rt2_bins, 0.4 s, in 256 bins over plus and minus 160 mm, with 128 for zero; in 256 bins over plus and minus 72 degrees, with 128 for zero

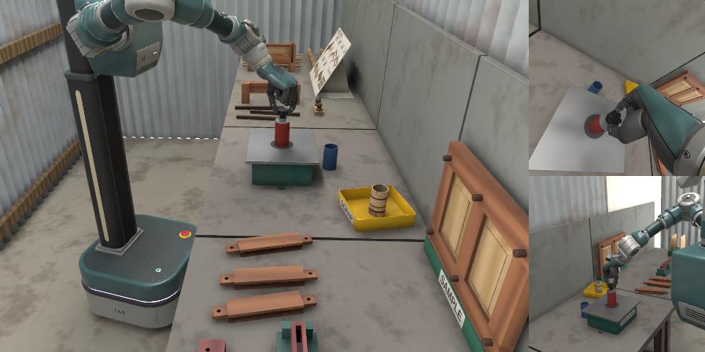R 545 -35 193, 1 1 -100, 100 4 1, 12, tips 16 28 124, 15 65 125, 6 45 63, -10 43 56, -22 42 51. Base. Camera 826 -1179 634, -24 84 -48, 96 29 1

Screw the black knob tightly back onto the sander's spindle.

0 128 128 128 129 128 50 255 128 130 128 128 126 128 128 128 128 128 128 128 128 128 128 128 128 128
